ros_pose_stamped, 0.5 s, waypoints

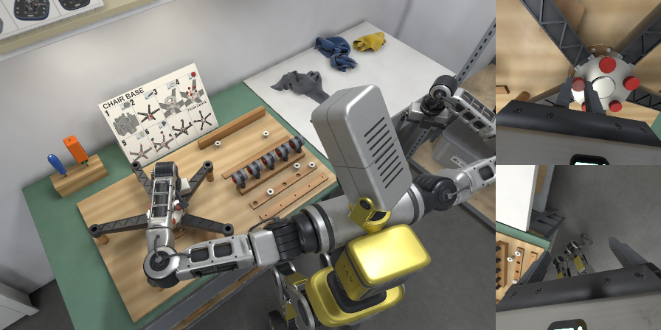R 300 -380 257, 0 0 -100, -57 -82 0, 110. L 366 467 116, 0 0 -100, -6 100 0, 24. Base. Camera -231 401 1124, 55 -18 -81, -31 -95 -1
right_pose: {position: {x: 0.2999, y: -0.3800, z: 0.2575}, orientation: {x: -0.954, y: 0.301, z: 0.001, w: 0.001}}
right_gripper: {position: 0.1100}
left_pose: {position: {x: 0.3662, y: 0.4673, z: 0.1160}, orientation: {x: -0.031, y: 1.000, z: 0.000, w: 0.001}}
left_gripper: {position: 0.0235}
base: {forward: 0.0000, left: 0.0000, turn_left: 0.000}

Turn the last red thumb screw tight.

right_pose: {position: {x: 0.3007, y: -0.3804, z: 0.2569}, orientation: {x: -0.955, y: 0.298, z: 0.000, w: -0.001}}
left_pose: {position: {x: 0.3674, y: 0.4669, z: 0.1166}, orientation: {x: -0.069, y: 0.998, z: 0.000, w: 0.001}}
left_gripper: {position: 0.0385}
